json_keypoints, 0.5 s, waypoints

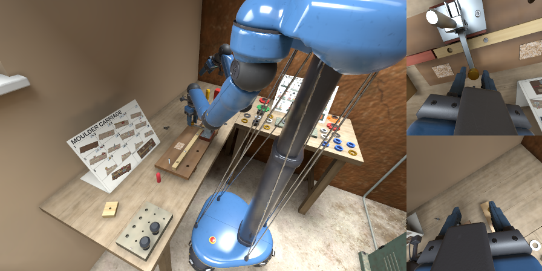R 466 -451 345, 59 -26 -76, -41 -91 0, 66. L 425 -188 113, 0 0 -100, 42 91 0, 37. Base. Camera 18 721 814, 26 -73 -63, -92 -39 8
{"right": {"points": [394.8, -419.7, 436.1, 483.2, -411.7, 344.6, 448.3, -490.5, 344.5]}, "left": {"points": [425.2, -188.4, 233.4, 437.4, -162.1, 113.5, 413.2, -214.1, 113.3]}, "base": [0.0, 0.0, 0.000]}

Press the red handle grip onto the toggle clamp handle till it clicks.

{"right": {"points": [394.9, -419.5, 436.2, 483.3, -411.5, 344.6, 448.4, -490.3, 344.6]}, "left": {"points": [420.3, -130.6, 262.8, 427.6, -104.1, 141.5, 418.6, -168.8, 144.4]}, "base": [-0.2, -0.2, 0.000]}
